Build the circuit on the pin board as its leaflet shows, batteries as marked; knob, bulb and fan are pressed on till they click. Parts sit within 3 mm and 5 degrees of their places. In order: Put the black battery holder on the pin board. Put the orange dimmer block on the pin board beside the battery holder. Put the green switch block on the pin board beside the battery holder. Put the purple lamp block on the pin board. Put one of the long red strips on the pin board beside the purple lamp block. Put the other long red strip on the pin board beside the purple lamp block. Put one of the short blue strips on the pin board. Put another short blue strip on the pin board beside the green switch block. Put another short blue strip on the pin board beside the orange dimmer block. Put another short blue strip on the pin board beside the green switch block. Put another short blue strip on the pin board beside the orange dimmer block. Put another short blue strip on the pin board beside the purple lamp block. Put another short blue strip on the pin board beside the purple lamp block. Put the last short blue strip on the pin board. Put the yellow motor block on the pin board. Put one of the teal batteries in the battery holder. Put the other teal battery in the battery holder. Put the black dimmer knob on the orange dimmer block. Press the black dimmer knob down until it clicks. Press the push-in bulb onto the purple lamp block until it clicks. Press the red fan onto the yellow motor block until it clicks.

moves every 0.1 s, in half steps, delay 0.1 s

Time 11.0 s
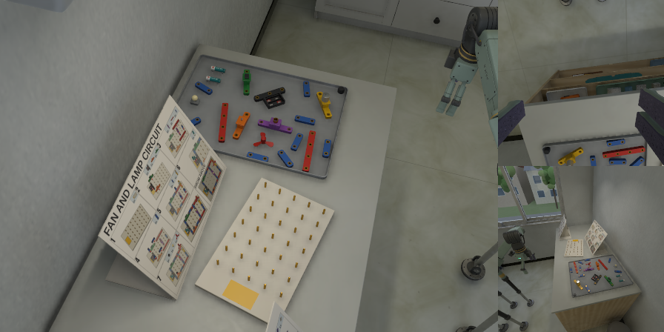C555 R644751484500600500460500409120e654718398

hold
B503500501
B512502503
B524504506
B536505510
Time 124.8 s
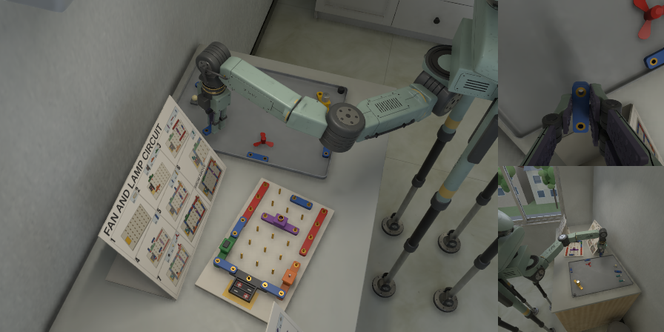C555 R487789485499600500569501428019e566742447

R567502412500490498500e563510423
R566500408500490498500
R564500408501490498500
R562500409501490498500
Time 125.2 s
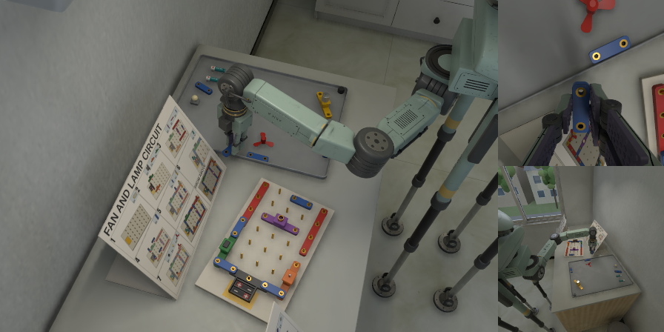C555 R502788466499600500575501433019e580744429

R562500407500490498500
R558500408500490498500e577490454
R556500408500492498500e577474463
R557498404500490498500e578480466
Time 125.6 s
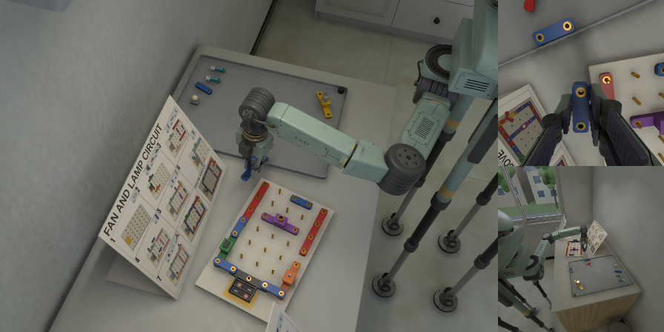C555 R515789446500600500579500439019e597744418

R557498406500490500500
R555500404500490500500
R553500407500490498500
R555500404500490498500
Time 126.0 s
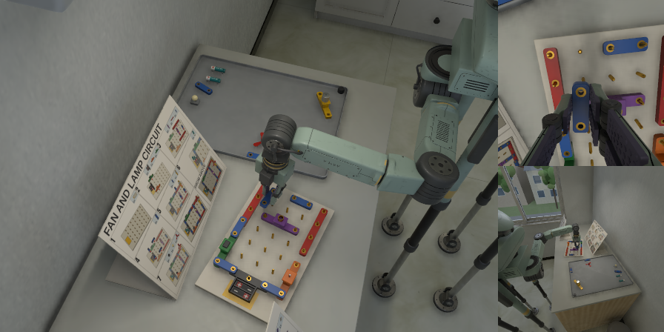C555 R527788426499600500583501445019e614742411

R554500402500490500500
R554498402500490500500
R553500405498490500500
R548506412498492499500
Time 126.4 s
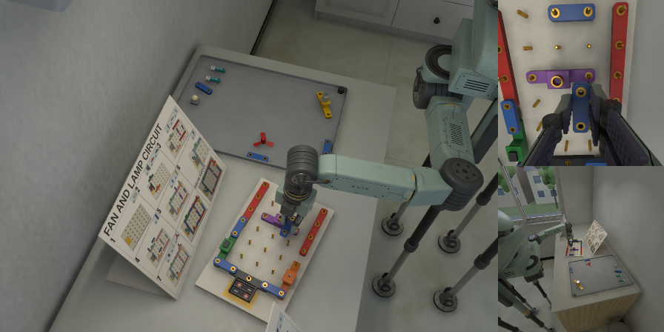C555 R539788404500600501587501451019e627743407

R537526431500494498500
R525540453
R511530479
R503510495498500500500
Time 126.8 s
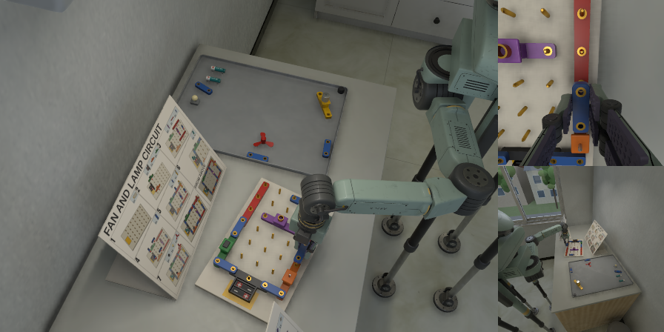C555 R546794391500600501589500455019e634746406

hold
hold
R498506500
R496514501500502500500
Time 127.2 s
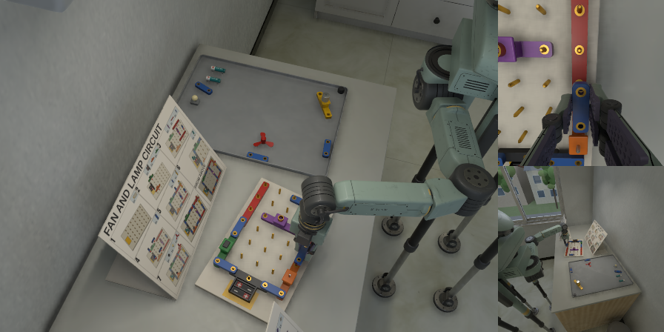C555 R546794391500600500589500454019e635746406

R496516501
R498512500
R500512500
R500516500
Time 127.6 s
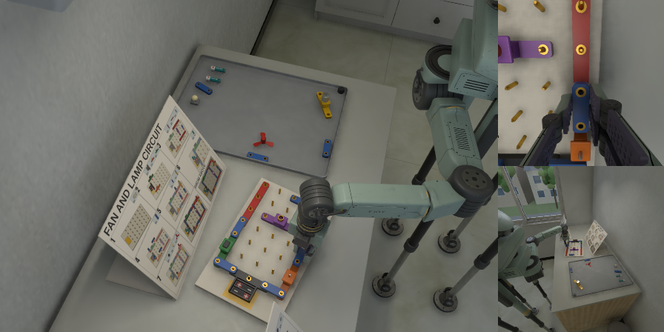C555 R546797391500600500589500454019e634747406

R500518500
R500514500
R500508500
hold
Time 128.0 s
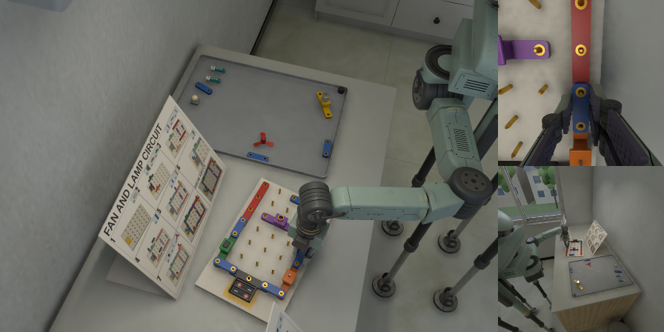C555 R546800391500600500589500454019e634749406

hold
R500500500500500500510
R500498500500500500509
R500492500
R500482500
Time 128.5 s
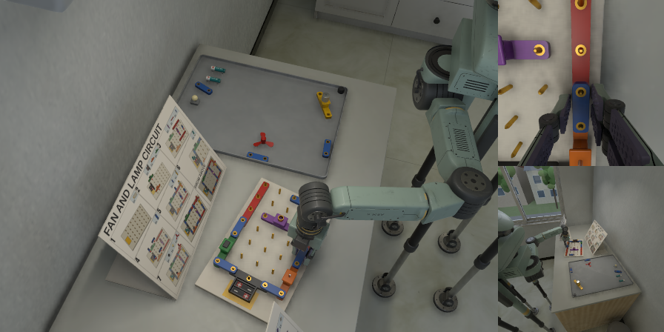C555 R546800391500600500589500454028e634749406

R496460509
R489442523500498500500
R476452553500490500500
R461472584500480500500
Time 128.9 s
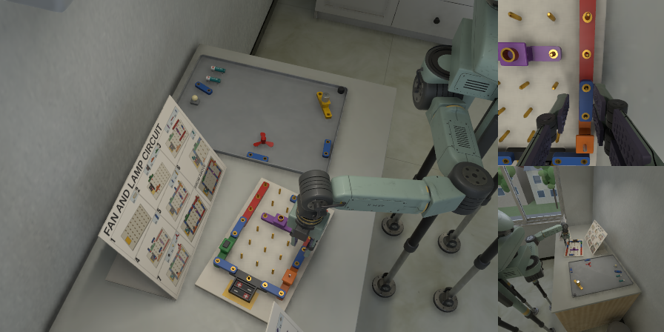C555 R544791395500600500589500455028e633745406

R454488600500474500500
R455496602500472500500
R455500602500472500500
R453502602502472500500
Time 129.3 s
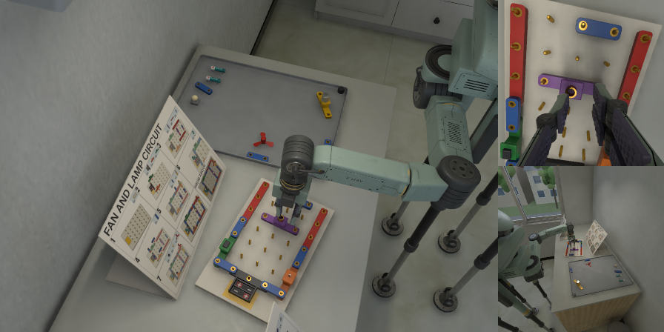C555 R534789416500600499596500473028e625741408

R453502602502472500500
R454502600500472500500
R453500604500472502500
R453500604500470502500
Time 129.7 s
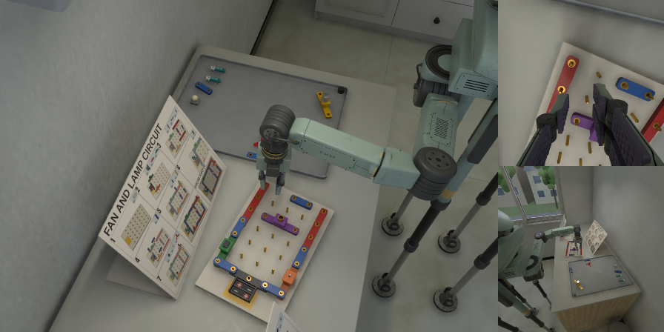C555 R524789438500600499600500494028e612739412

R454500600500470502500
R454500600502472500500
R454502600502472500500
R453502604500472502500
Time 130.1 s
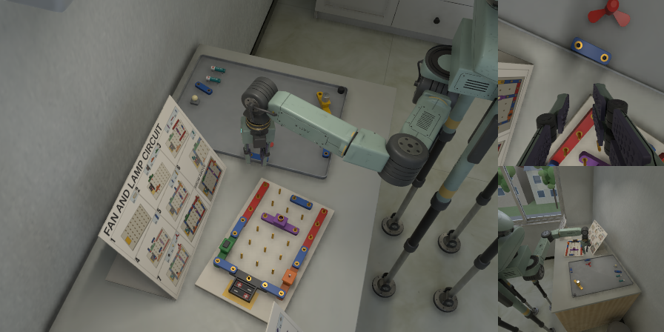C555 R514789461501600500599500516028e597737419

R455500602500472502500
R456500599500472500500
R453500602500470500500
R453500602500472502500
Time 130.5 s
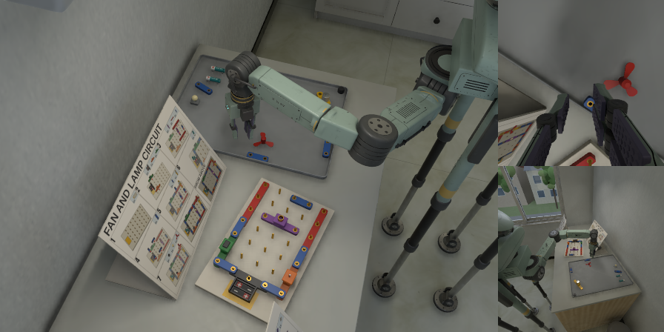C555 R504789483501600499593500537028e581735431

R455500602500472502500
R455500602500472502500
R453502602500472502500
R453500602500472502500
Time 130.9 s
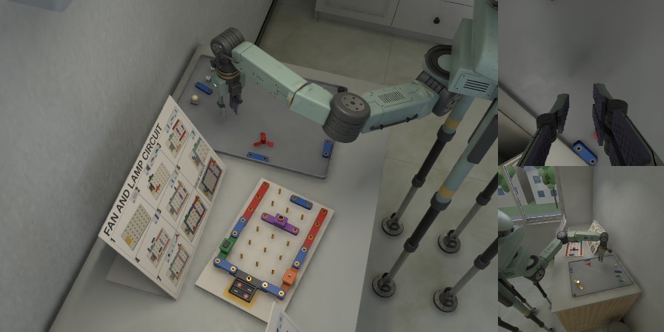C555 R494789505500600500583500556028e567734448

R454500600500472502500
R454502600500472502500
R454504600500472502500
R457508595500474502500
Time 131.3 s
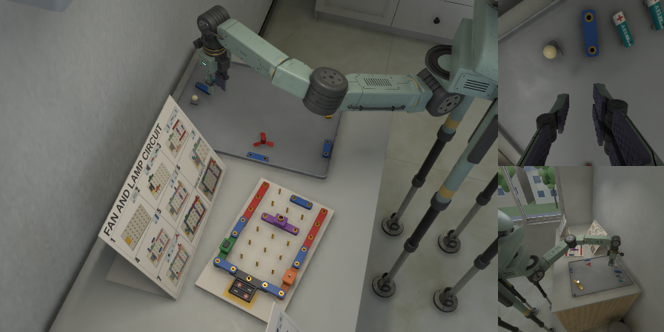C555 R484790527501600500569500572028e556735470

R466524578500482502500
R474536554500492502500
R483528525
R495510505
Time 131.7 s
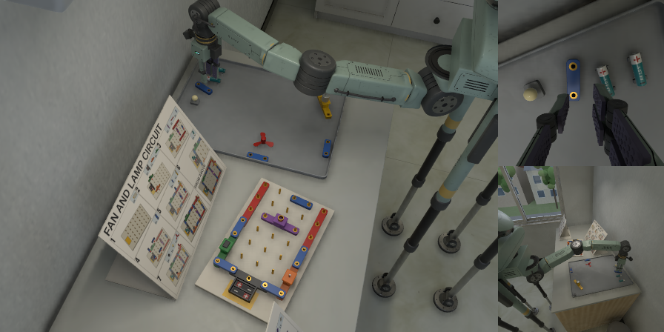C555 R477795542500600500561500579028e552740491

hold
hold
R494518493500500500500
R489536488
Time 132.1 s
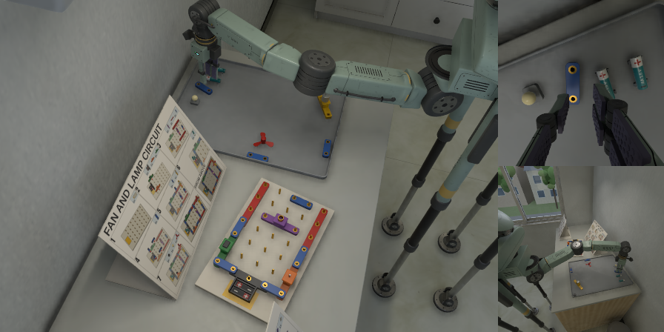C555 R477795542500600500561500579028e552741491

R491542488
R494536493
R497526497
R500518500
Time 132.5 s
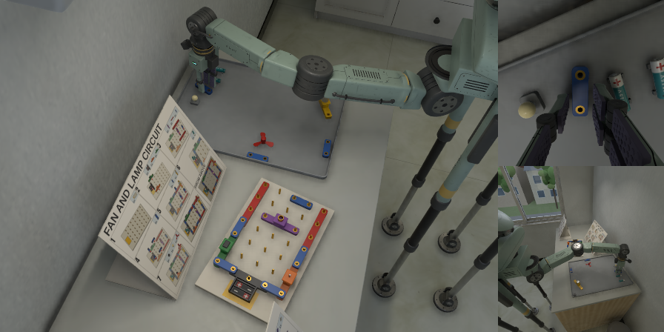C555 R475804540500600500561500579028e551745491

R502512500
R500504500
hold
R500498500500498500483
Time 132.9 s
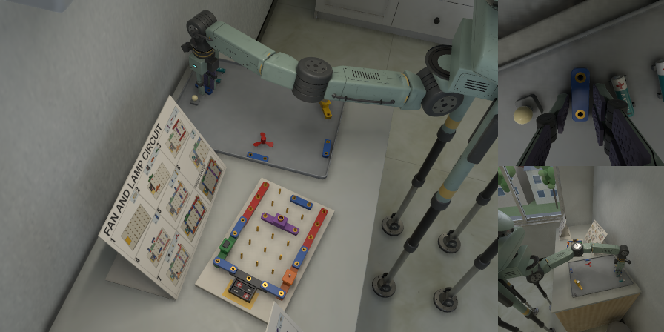C555 R475806540500600500561500579028e551746490

hold
R500500500500500500500
hold
hold
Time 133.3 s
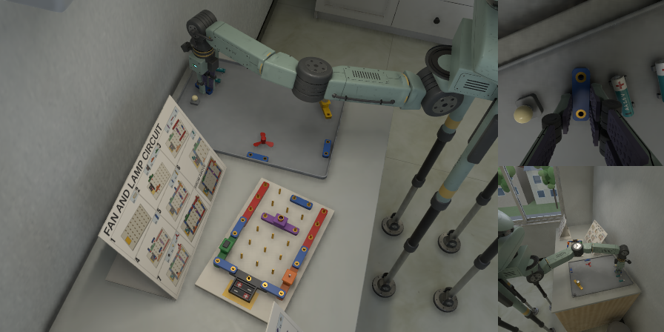C555 R475805540500600500560500580020e551746490

hold
hold
hold
R500498500
R500488500
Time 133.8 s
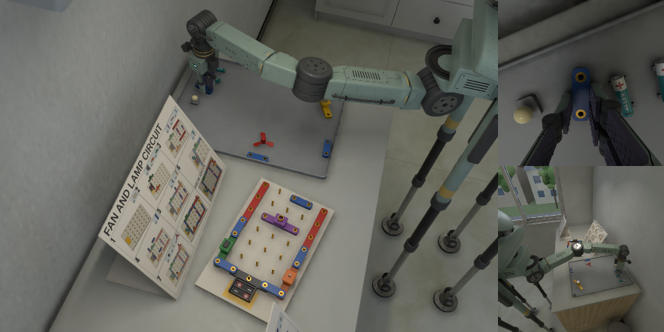C555 R475805540500600500560500580019e551746490

R500474500
R500458500
R500452500
R500466500
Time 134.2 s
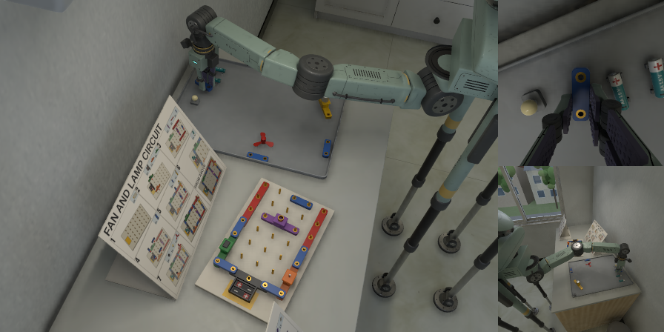C555 R475800540500600500560500580019e551743491

hold
hold
hold
R506476484
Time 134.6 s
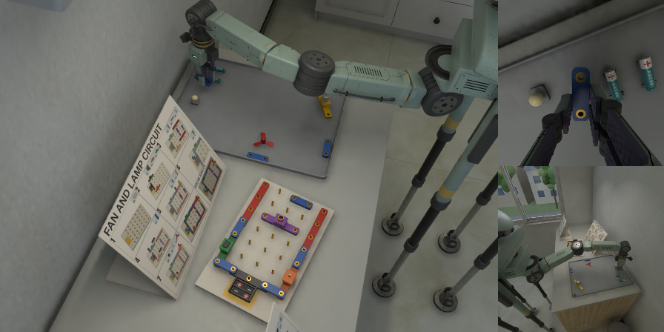C555 R475796540500600500560500580019e552741492

R514456464
R525458434500498500500
R534480411500496498500
R537490398501496498500
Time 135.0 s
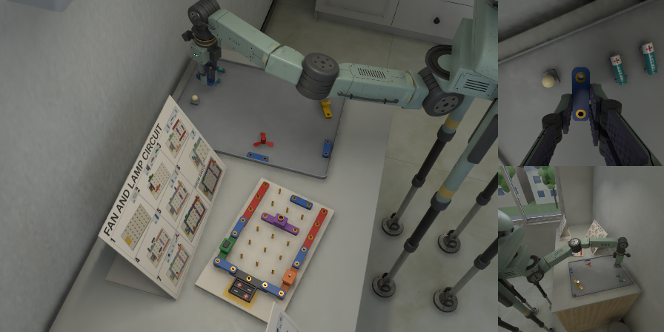C555 R478789532499600500560501580019e553737482

R540494393501496498500
R540496395500496498500
R540496395500494498500
R540496395500494498500
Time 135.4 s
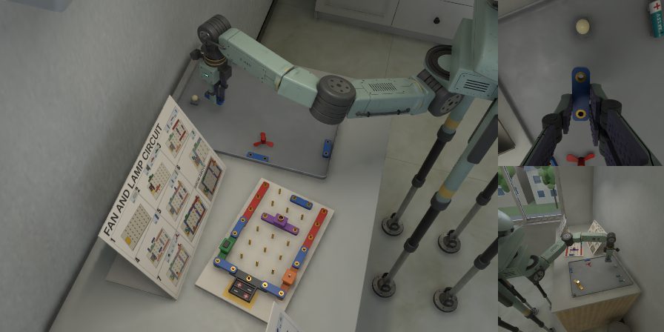C555 R487788510499600500558500582019e561734459

R540496393500496498500
R538496396500496498500
R537498398500496500500
R540496393500494500500
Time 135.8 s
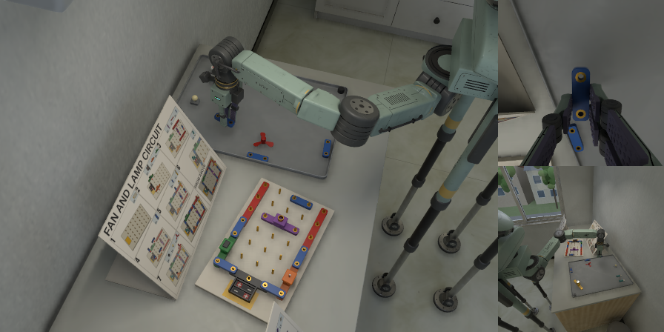C555 R495787488500600500555500584019e573732441

R540496395500494498500
R538496396500496498500
R539496398500496498500
R540496395
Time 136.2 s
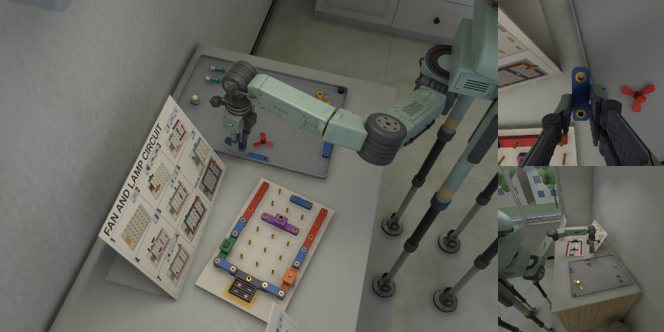C555 R504786465500600500551500586019e586731428

R539496398500496500500
R539496398500494500500
R538498396500494498500
R538504396500496498500
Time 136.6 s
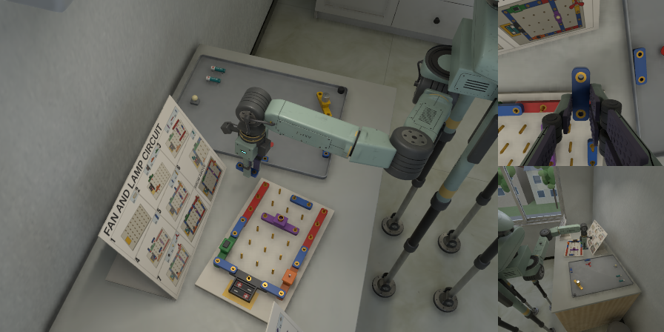C555 R512785443500600500548500588019e600731419

R536516403498496500500
R527540432498498500500
R513556468
R503540489
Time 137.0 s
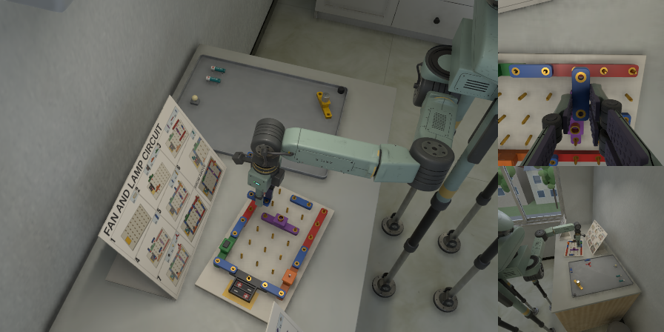C555 R520789423500600500546500589019e610734414

R501514496
R500500500
hold
hold
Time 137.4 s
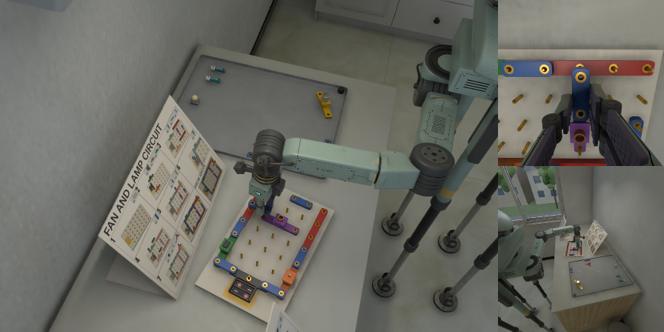C555 R520794422500600499546500589019e610737413

hold
R496506501
R494512501502500500500
R496514501
R498514500
